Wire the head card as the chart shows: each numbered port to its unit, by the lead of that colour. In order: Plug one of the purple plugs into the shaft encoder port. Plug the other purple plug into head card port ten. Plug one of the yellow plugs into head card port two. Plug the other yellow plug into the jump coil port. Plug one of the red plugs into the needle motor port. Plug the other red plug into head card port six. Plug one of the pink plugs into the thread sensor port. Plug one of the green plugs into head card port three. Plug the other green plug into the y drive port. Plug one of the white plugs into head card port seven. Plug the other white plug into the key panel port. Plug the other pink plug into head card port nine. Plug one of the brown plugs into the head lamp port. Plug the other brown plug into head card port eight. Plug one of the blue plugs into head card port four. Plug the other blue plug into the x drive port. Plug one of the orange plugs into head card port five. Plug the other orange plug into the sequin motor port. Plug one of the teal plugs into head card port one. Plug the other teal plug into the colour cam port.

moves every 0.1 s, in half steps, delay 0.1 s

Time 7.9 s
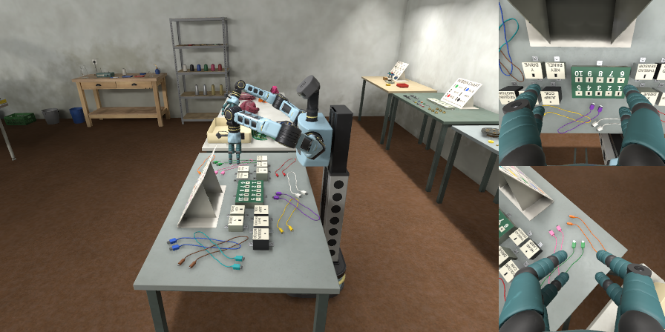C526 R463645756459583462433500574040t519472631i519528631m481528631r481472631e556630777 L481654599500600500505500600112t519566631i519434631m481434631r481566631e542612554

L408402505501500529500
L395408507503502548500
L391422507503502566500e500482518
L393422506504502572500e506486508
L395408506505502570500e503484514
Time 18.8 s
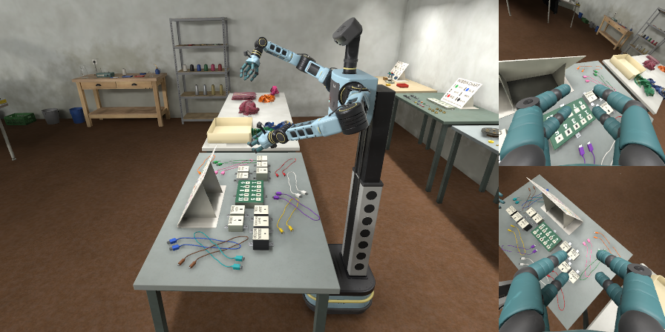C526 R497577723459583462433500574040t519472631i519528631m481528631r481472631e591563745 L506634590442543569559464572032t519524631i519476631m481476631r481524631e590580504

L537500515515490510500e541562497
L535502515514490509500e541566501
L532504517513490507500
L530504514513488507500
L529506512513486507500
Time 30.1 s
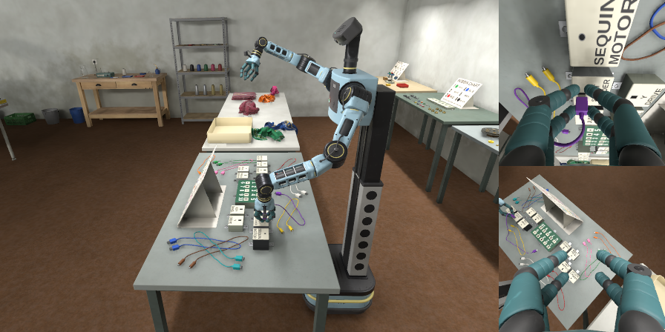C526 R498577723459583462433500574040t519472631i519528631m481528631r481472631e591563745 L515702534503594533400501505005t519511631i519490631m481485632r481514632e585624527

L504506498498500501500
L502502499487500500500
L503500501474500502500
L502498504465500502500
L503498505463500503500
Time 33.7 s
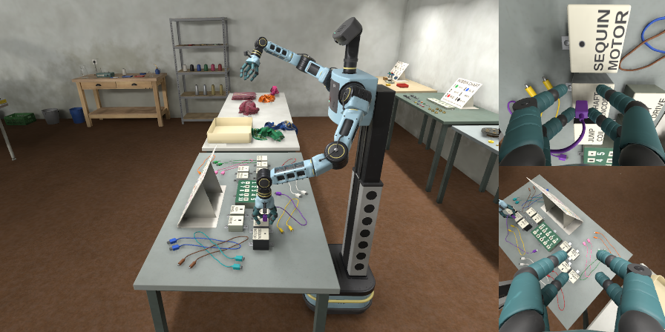C526 R498577723459583462433500574040t519472631i519528631m481528631r481472631e591563745 L515705533501599510400501505040t519528632i519472631m481484627r481515627e587625526

Lm500505498r500496499
L502496499m500503499r500498500
Lm500501500r500500501
Lm500499501r500502501
Lm500497502r500504502
Lm500495502r500506502
Lm500493502r500509502
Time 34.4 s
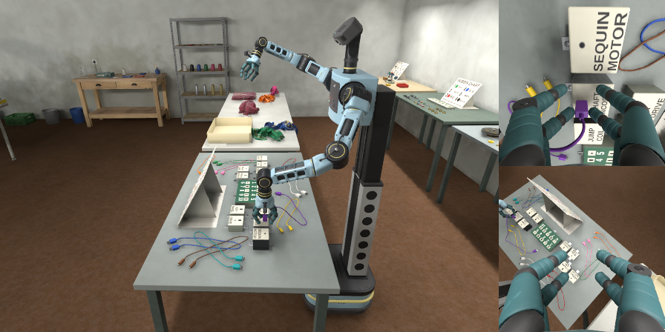C526 R498577723459583462433500574040t519472631i519528631m481528631r481472631e591563745 L515704533501599510400501505040t519528632i519472631m481481629r481519629e587624526

Lm500492502r500508502
Lm500493502
hold
hold
Lm500499500r500501500
L502492499
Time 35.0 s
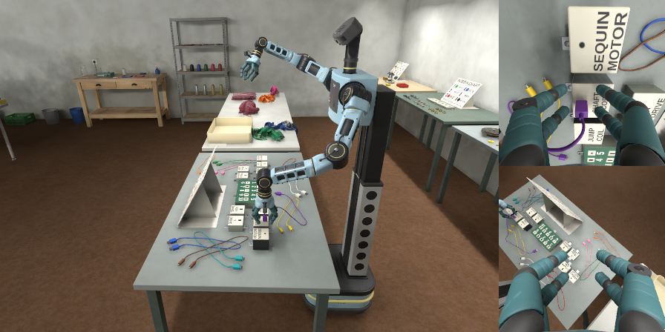C526 R498577723459583462433500574040t519472631i519528631m481528631r481472631e591563745 L515704533501599510400501505040t519528632i519472631m481472631r481527631e587624526

L502454499496500502500e510494488
L503408501492500502500
L503374501485500501500
L504366503482500500500
L505400502487500500500
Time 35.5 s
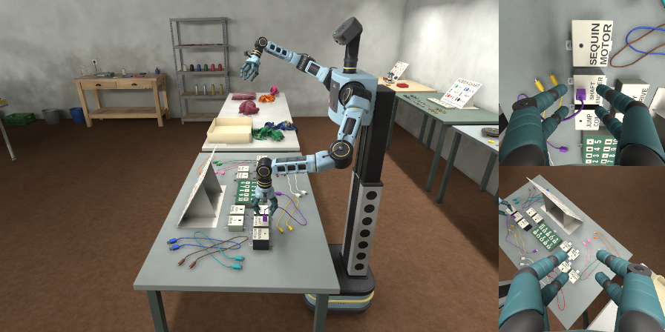C526 R498577723459583462433500574040t519472631i519528631m481528631r481472631e591563745 L515690533500600505400499505040t519528631i519472631m481472631r481528631e590622522

hold
L502480499497500499500
hold
hold
hold
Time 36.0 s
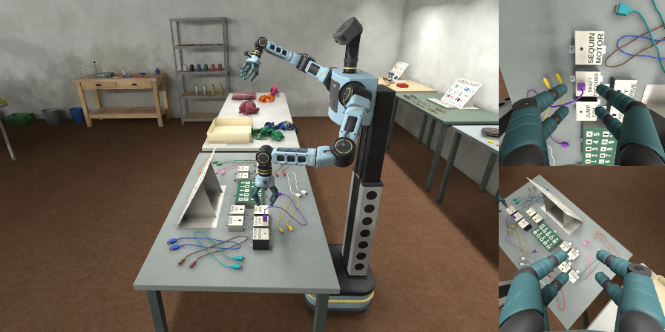C526 R498577723459583462433500574040t519472631i519528631m481528631r481472631e591563745 L515681533500600500400500505040t519528631i519472631m481472631r481528631e590618518

B502497503
B506490512
B513478526
B520467540
B527457551
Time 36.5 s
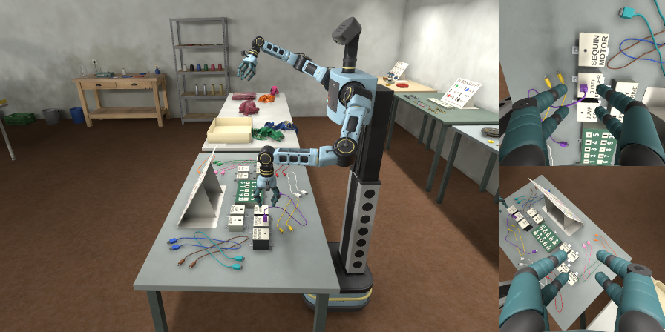C526 R491576721460583461429499571040t519472631i519528631m481528631r481472631e584563748 L517681532500600501400500500040t519528631i519472631m481472631r481528631e591618521

B532450559
B535446565
B536445567
B536446566
B534449562
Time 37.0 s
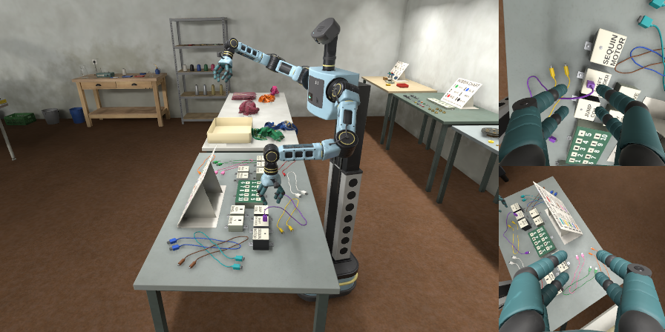C526 R455577715470583453416500554040t519472631i519528631m481528631r481472631e543563759 L522680536500600500402500478040t519528631i519472631m481472631r481528631e598618539

B529455555
B523463544
B516474531
B509485517
hold
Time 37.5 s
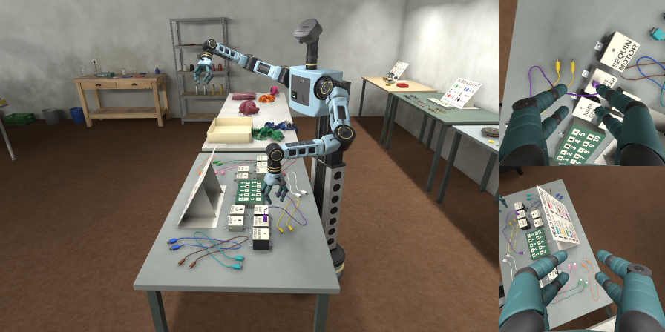C526 R430578704478583448408500539040t519472631i519528631m481528631r481472631e508563763 L526680539500600500407500463040t519528631i519472631m481472631r481528631e601618555

hold
hold
hold
hold
hold
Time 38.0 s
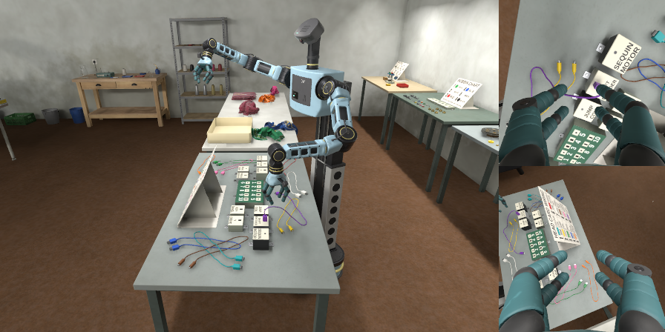C526 R431577703478583449408500539040t519472631i519528631m481528631r481472631e506563763 L527681538500600500407500463040t519528631i519472631m481472631r481528631e601618556

hold
hold
hold
hold
hold
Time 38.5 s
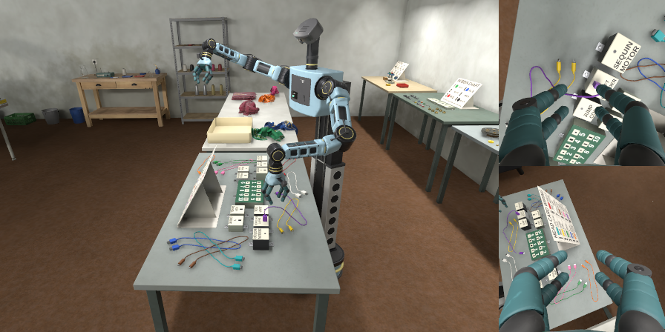C526 R431577703478583448408500539040t519472631i519528631m481528631r481472631e506563763 L527681538500600500407500463040t519528631i519472631m481472631r481528631e601618556

hold
L502498517498514501500
L505498536497532504500
L508498554497554508500
L509500565498570513500
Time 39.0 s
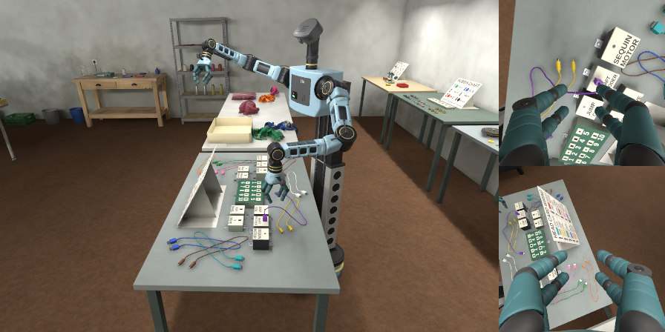C526 R431577703478583448408500539040t519472631i519528631m481528631r481472631e506563763 L526680541499600499404499472040t519528631i519472631m481472631r481528631e602618556

L508500572498580517500
L507500573499582519500
L507500573500584522500
L508500572501582524500
L509498574501582529500
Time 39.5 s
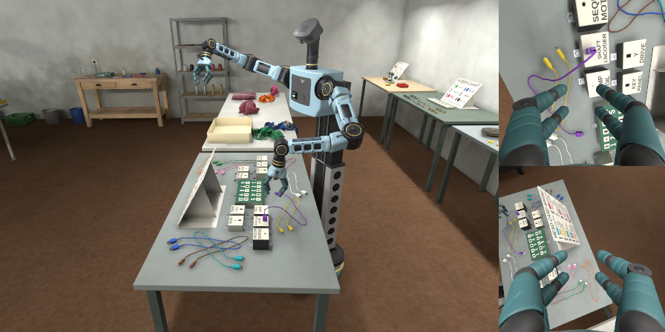C526 R431577703478583448408500539040t519472631i519528631m481528631r481472631e506563763 L527680556486599501405486527040t519528631i519472631m481472631r481528631e610615554

L511496573501580531500
L512496575501580536500
L512496575503578539500
L515496576503574544500
L516494578503570548500
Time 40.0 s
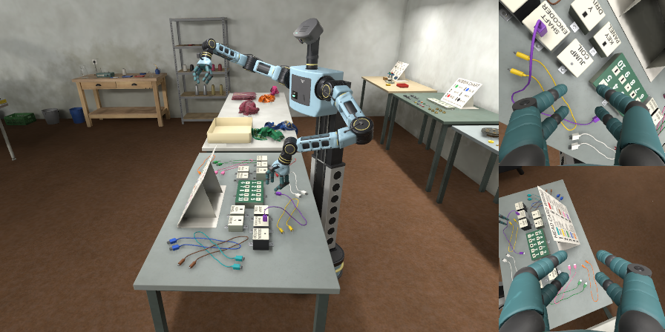C526 R431577703478583448408500539040t519472631i519528631m481528631r481472631e506563763 L528680571468594514440468573040t519528631i519472631m481472631r481528631e619608552

L518494578502566555500
L522494581501562563500
L527494585500554570500
L530496588500546574500t500496500i500504500m500504500r500496500
L533506589499532575500t500493498i500510498m500509498r500491498
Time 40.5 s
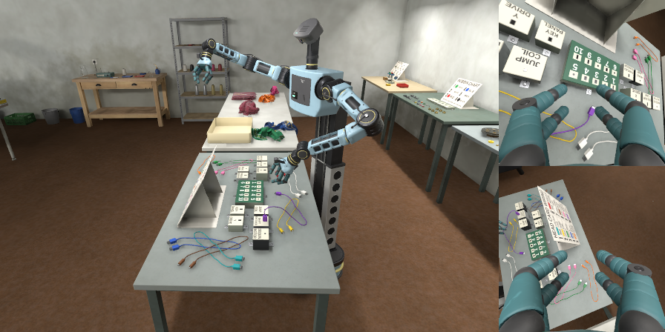C526 R431577703478583448408500539040t519472631i519528631m481528631r481472631e506563762 L532679589443575534494454589040t519528631i519472631m481472631r481528631e625599550

L534516586494518575500t500497500i500504500m500503500r500497500
L535540592485506575500m500501500r500499500e514574536
L537566600475500574500e527618569
L536600599459494564500e531644603
L533624593446492553500
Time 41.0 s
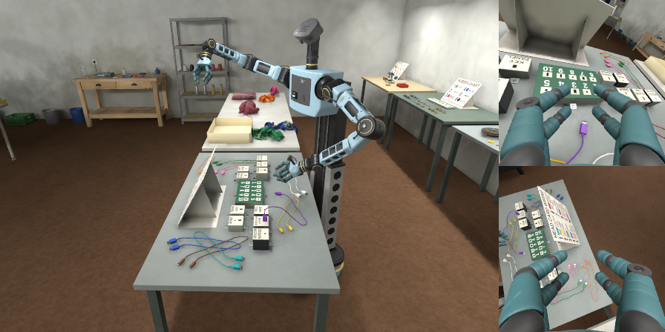C526 R431577703478583448408500539040t519472631i519528631m481528631r481472631e506563762 L537685607416541536525469592031t519524631i519477631m481476631r481524631e629607555

L527624581450494533500
L519608567462498513500
L512574544479502499500
L507542521
hold
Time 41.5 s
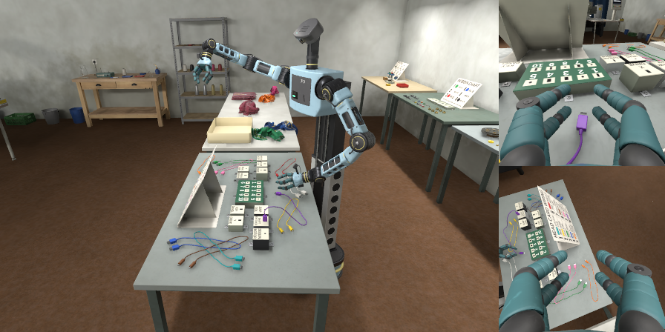C526 R431577704478583448408500539040t519472631i519528631m481528631r481472631e506563762 L541706621409533524526500597032t519524631i519476631m481476631r481524631e630630576

hold
hold
hold
L503526496500514500500
L503550492500528500500
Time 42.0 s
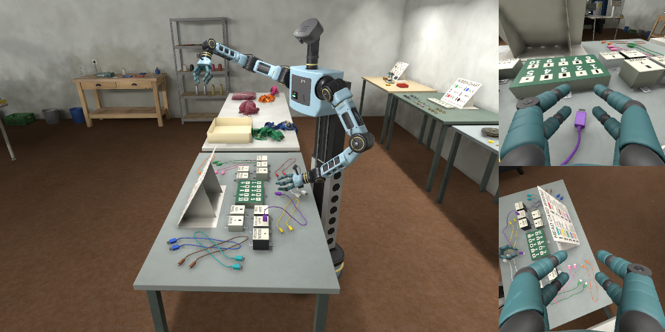C526 R431577703478583448408500539040t519472631i519528631m481528631r481472631e506563762 L541708621409534525526500596032t519524631i519476631m481476631r481524631e630631577

L501560488500528500500
L502552490
L502536495
L504524500
hold
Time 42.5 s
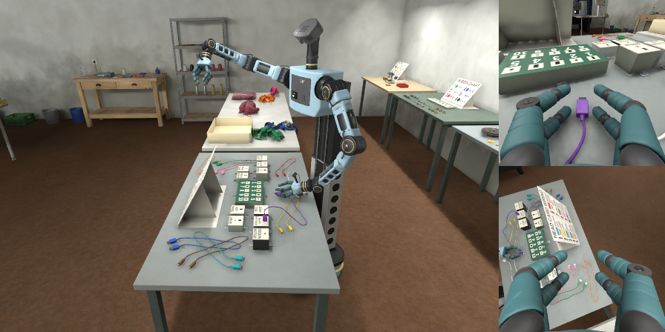C526 R430577703478583449408500539040t519472631i519528631m481528631r481472631e506563762 L541718620413534537539500592032t519524631i519476631m481476631r481524631e620634575

hold
hold
hold
Lt500494500i500505500m500505500r500496500
hold
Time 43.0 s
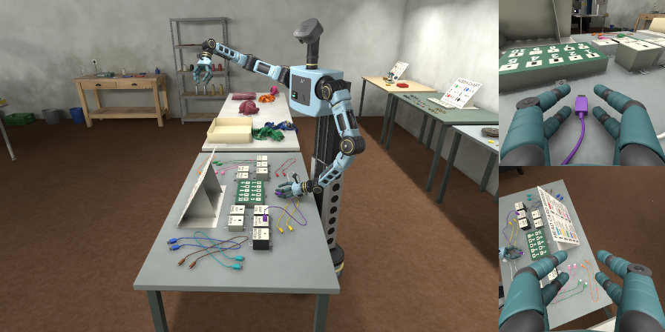C526 R431577703478583448408500539040t519472631i519528631m481528631r481472631e506563762 L541719621413534537539500592032t519524631i519476631m481476631r481524631e620634576

L502500499t500494500i500505500r500496500
Lt500494500i500505500m500505500r500496500
Lt500494500i500505500m500505500r500496500
Lt500494500i500505500m500505500r500496501
Lt500494500i500505500m500505500r500496501
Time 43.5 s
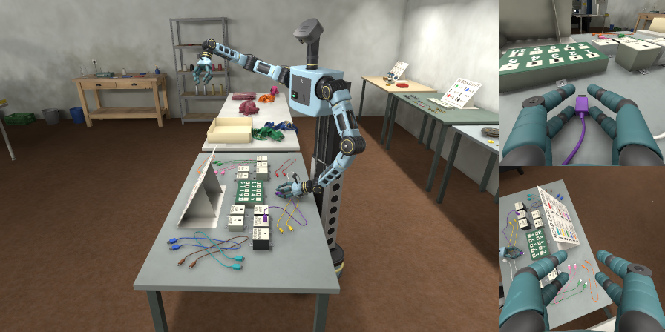C526 R431577703478583448408500539040t519472631i519528631m481528631r481472631e506563762 L541719620413534537539500592014t519514632i519484631m481483631r481518631e620634576

Lt500494500i500505500m500505500r500495500
Lt500494500i500505500m500500499r500500499
Lt500494499i500505500m500500499
Li500505499
Lt500498500i500505500
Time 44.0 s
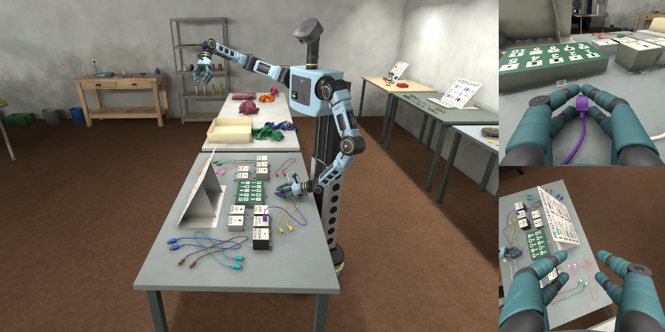C526 R431577703478583448408500539040t519472631i519528631m481528631r481472631e506563762 L541719621413534537539500592000t519505631i519491631m481483631r481518631e619634576

Lt500505500i500499500m500507500r500491500
Lm500509500r500490500
L502496499m500510500r500489500
L502492499t500502500m500510499r500489499
L500482500m500511498r500488498
L502468499m500512496r500487496
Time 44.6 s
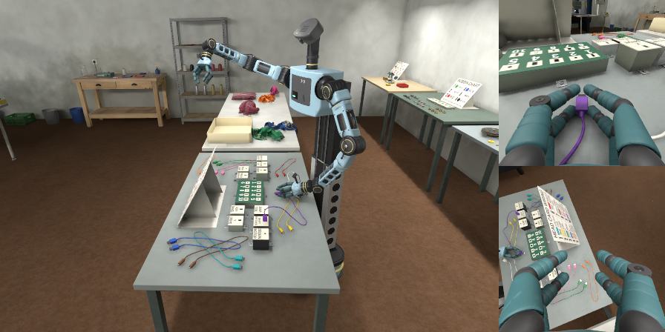C526 R431577703478583448408500539040t519472631i519528631m481528631r481472631e506563762 L541718620414534537539500592004t519510631i519490631m481484634r481516633e620634576

L503454501m500514495r500486495
L503442501m500515494r500486494
L503446501r500485494
L500462500m500516493r500484493
Lm500517492r500483492
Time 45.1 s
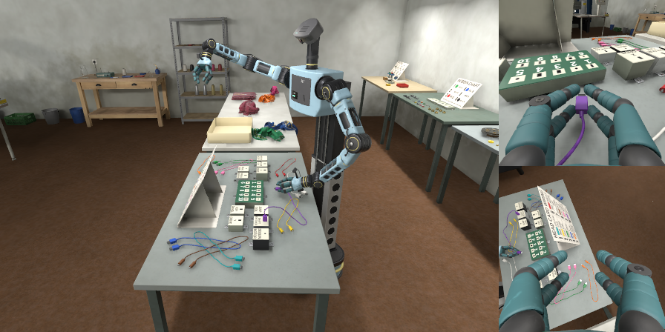C526 R431577703478583448408500539040t519472631i519528631m481528631r481472631e506563762 L541710620414535536539500592004t519510631i519490631m481484634r481515634e624629572

Lm500518492
Lm500519491r500482491
Lm500519491r500481491
Lm500520491r500480491
Lm500521490r500480491
L504500500m500522490r500479490
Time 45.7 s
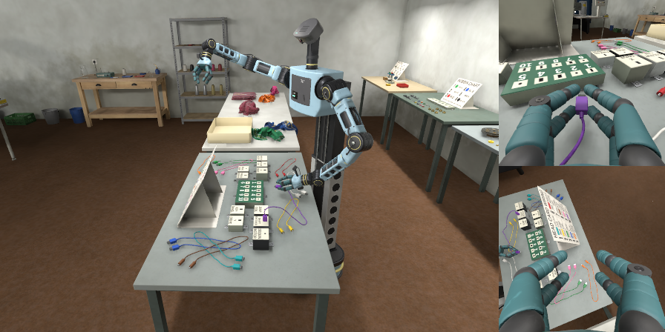C526 R431577703478583448408500539040t519472631i519528631m481528631r481472631e506563762 L541708620414534537539500592004t519510631i519490631m481485632r481515632e625628571

L504502500m500522489r500478490
Lm500523489r500477489
Lm500524489
Lm500525488r500476488
Lr500475488
Lm500526487r500474487
L499496498498502501500m500527487
L491474496494508501500m500527486r500473486
L481450490488518502500m500528486r500472486
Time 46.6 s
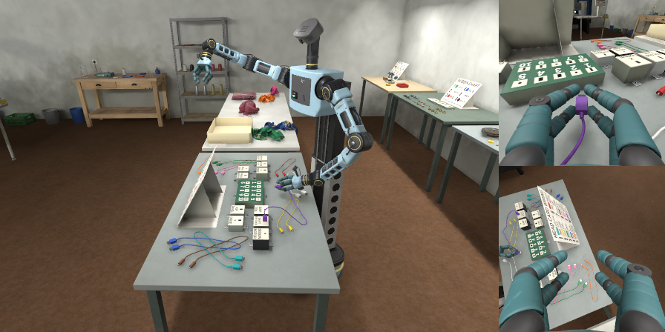C526 R431577703478583448408500539040t519472631i519528631m481528631r481472631e506563762 L541708620414534537539500592004t519510631i519490631m481485632r481515632e625628571

L470420486476534501500m500529485r500472485
L462400484463548499500r500471485
L459396486455554496500m500530484r500470484
L460400487449556493500m500531484
L460414489446552488500m500532483r500469483
